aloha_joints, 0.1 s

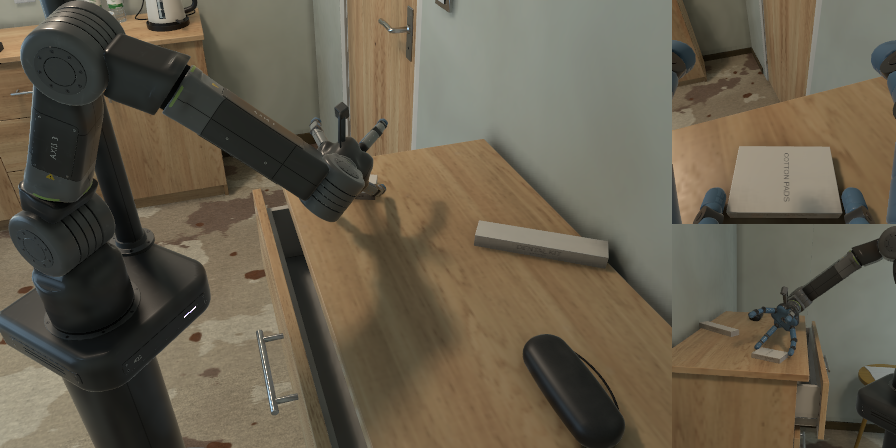R joints -5 18 21 112 -110 -74 -172, 322 391 76, -39 86 -32, 74 8 -67, 150, tips 0 -84 146, 83 0 147, 0 83 147, -83 0 147. Camera 803 -414 599, -44 68 -58, 86 52 -4
[-0.091, 0.323, 0.363, 1.963, -1.914, -1.284, -2.999, 1.00, 0.000, -0.084, 0.146, 0.083, 0.000, 0.147, 0.000, 0.083, 0.147, -0.083, 0.000, 0.147]

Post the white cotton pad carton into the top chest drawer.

[-0.093, 0.335, 0.362, 1.969, -1.913, -1.276, -3.015, 1.00, 0.000, -0.084, 0.146, 0.084, 0.000, 0.146, 0.000, 0.084, 0.146, -0.084, 0.000, 0.146]
